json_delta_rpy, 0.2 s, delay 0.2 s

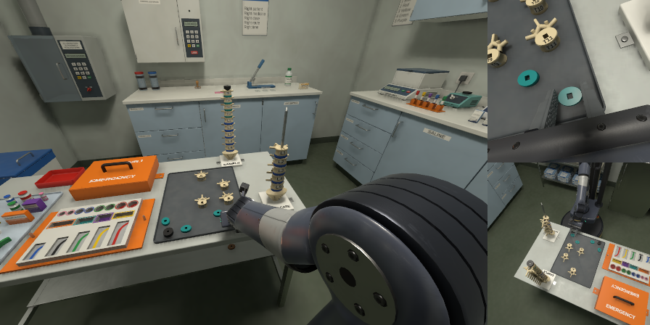R 479 62 21, 64 -1 -77, -2 -100 0, 35. Base. Head -12 32. Camera 28 134 540, 83 -18 -53, -21 -98 0

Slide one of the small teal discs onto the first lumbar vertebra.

{"arm": {"position": {"x": 0.7, "y": 0.3, "z": 7.5}, "grip": 0.22}}
